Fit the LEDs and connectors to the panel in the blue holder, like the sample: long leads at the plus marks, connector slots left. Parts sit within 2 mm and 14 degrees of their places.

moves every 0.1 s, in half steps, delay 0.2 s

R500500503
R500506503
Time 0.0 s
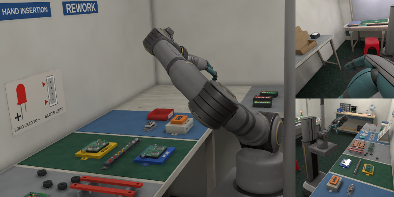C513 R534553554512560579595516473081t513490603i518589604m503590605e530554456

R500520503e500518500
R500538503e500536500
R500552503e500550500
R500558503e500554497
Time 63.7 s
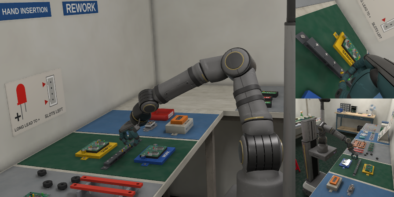C513 R477620580507598520412497547000t514532590i516545592m505537557e567546536

R556500492503416503500
R549502494502418504500
R538506495502430504500
R527512496500444503500
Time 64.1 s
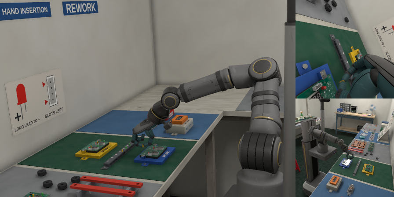C513 R487620578495597523400496497000t514532590i516545592m505537557e589562548

R514518499500466500500
R506518499
R500514500
hold
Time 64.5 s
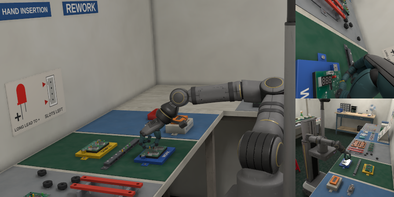C513 R491623578488597521404495472000t514532590i516545592m505537557e594574553

hold
hold
hold
R500502503495500503500
R499506504491500505500
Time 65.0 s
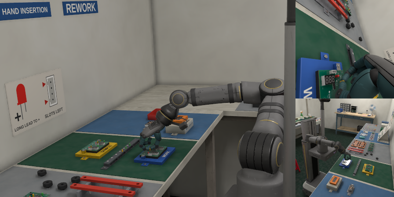C513 R491624578489597521404495472000t514532590i516545592m505537557e594575553

R499506504491500505500
hold
hold
hold
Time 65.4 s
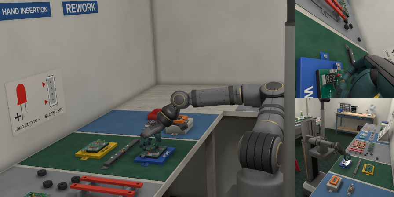C513 R490625578486598516404491472000t514532590i516545592m505537557e595578554

hold
hold
R500504500
hold
R499504502
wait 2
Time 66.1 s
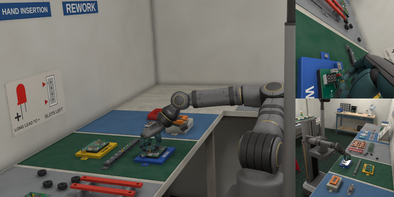C513 R490625578486598516404491472000t514532590i516545592m505537557e595578554

hold
R500502500
R500504500
hold
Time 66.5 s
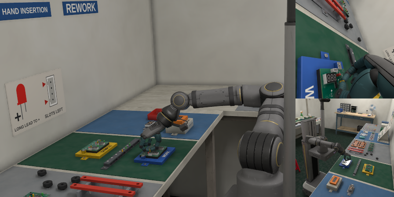C513 R490626578486598516404491472000t514532590i516545592m505537557e595578554

hold
hold
Rt501502499i500498499
Rt500501500i500499500
Rt500499500i500501500
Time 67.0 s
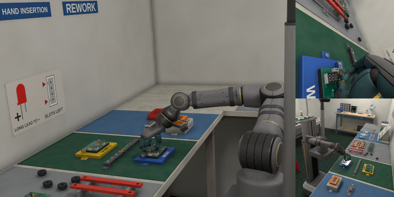C513 R490626578486598516404491472000t514532590i516545592m505537557e595578554

Rt500498500
Rt500498500i500502500
Rt500497500i500503500
Rt500497500i499504500
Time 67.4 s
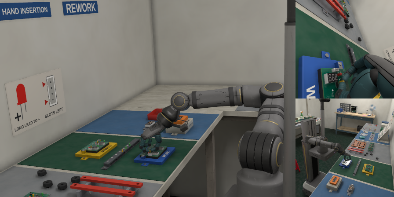C513 R490626578486598516404491472000t515530591i516547592m505537557e595578554

Rt500498500i499504500m500500502
hold
hold
Rm500500502
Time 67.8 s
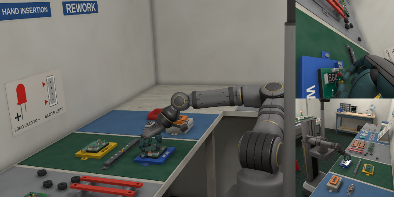C513 R490626578486598516404491472004t514528591i515550592m505537558e595578554

hold
Rm500500502
hold
Rm500500502
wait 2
R498490499
R497482500500502500500
R493478502500514500500
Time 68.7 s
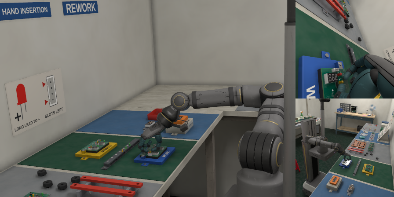C513 R490626578486598516404491472005t514527591i515552592m505537562e595578554

R486480507498530499500e490456484
R475486511500554497500e469418469
R464490515498570496500e437384450
R456496518498580496500e403366432
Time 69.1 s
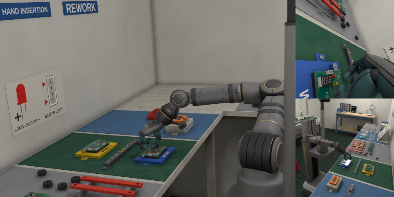C513 R489622579488598517402491483005t514527591i515552592m505537562e593570552

R450496523498584496500e375376422
R444496529498586496500e361408426
R440494531500586497500e366448446
R440494531498586499500e380484473
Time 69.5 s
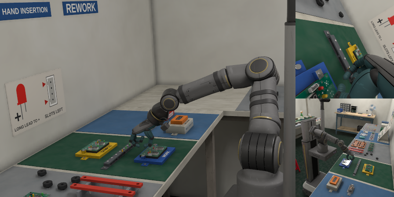C513 R482622582501598519405495531005t514527591i515552592m505537562e573549540

R443498531500586500500e393512497
R450504529498588499500e400532513
R457512524498584499500
R468520517497572497500
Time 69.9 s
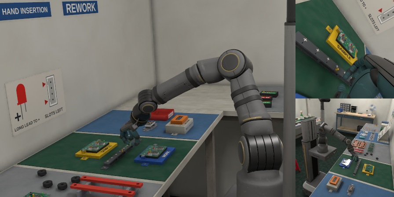C513 R472621588511598514433497574005t514527591i515552592m505537562e553549538

R477528512498556499500
R489530507498532499500
R496528502
R500520500
